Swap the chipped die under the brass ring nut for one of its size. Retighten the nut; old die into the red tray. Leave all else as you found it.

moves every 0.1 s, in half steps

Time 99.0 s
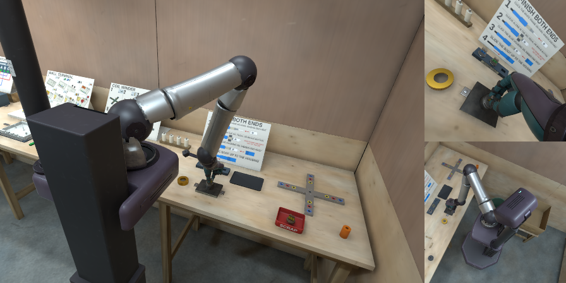C530 R509680481500600500534500594003t514537624i523555625m505555625r489543556l478542551e524544438

R502502499t500498500i500502500m500502500
Rt500496500i500504500m500504500
Rt500496500i500505500m500505500
R499500498t500497500
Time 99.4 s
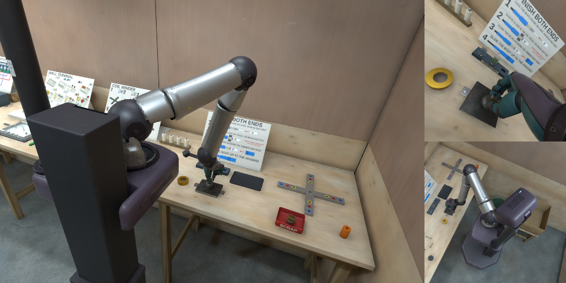C530 R510680481500600500534500594012t514533624i523560625m505560625r489543556l478542551e524544438

Ri500503500r500498502l500499502
Rm500501500r500499504
R499496498t501491500i500509500m501509500r500498507l501498505
R499490498t501479500i500518500m501521500l500499504
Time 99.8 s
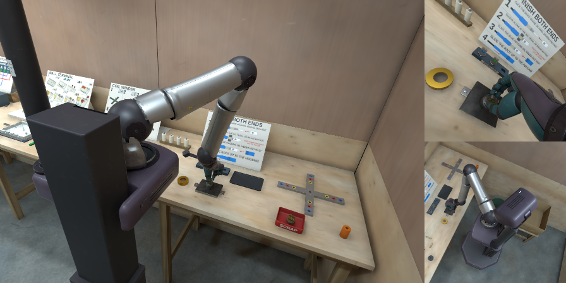C530 R510680481500600500534500594023t515528624i523566625m506566625r490541561l478540555e524544438

R497480499t501473500i501527500m501521500r500500504l500500503
R496468500500498500500m500520500r500500502l500500502
R487460501500492500500t500489500r500500502
R477460506500482500500l501500501
